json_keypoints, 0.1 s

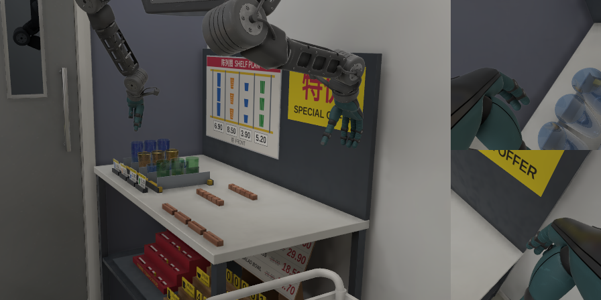R 194 -284 270, -13 20 -97, 99 -2 -14, 96, tips 15 -12 123, 21 106 124, 4 106 125, -13 107 122. L 313 672 189, -8 8 -99, -68 -73 -1, 75, tips 15 -2 125, 24 -92 126, 6 -92 125, -10 -40 66. Base. Camera -1003 -910 519, 75 63 -20, 65 -76 1
{"right": {"points": [210.4, -308.3, 385.9, 137.0, -282.6, 277.6, 251.9, -284.7, 261.4], "thumb": [15.0, -12.0, 123.1], "index": [21.1, 105.7, 124.2], "middle": [4.0, 106.3, 125.3], "ring": [-12.5, 106.7, 121.6]}, "left": {"points": [322.2, 661.9, 308.6, 280.3, 637.4, 189.0, 345.2, 706.8, 189.8], "thumb": [15.2, -1.7, 124.6], "index": [23.9, -91.6, 125.7], "middle": [6.4, -92.0, 125.5], "ring": [-10.1, -40.5, 65.8]}, "base": [0.0, 0.0, 0.000]}

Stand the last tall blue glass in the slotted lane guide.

{"done": true}
